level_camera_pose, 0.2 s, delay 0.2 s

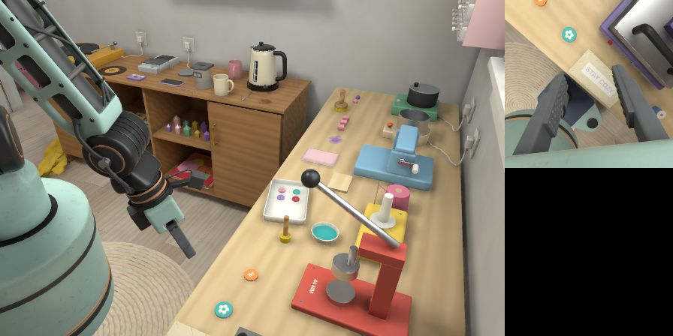R -122 483 472, 31 95 6, 49 -11 -86, 47. Camera 768, 0 56 83, 100 0 0
R470621368531595506549489414047

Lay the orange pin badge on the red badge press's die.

R476640384538592512536497407047
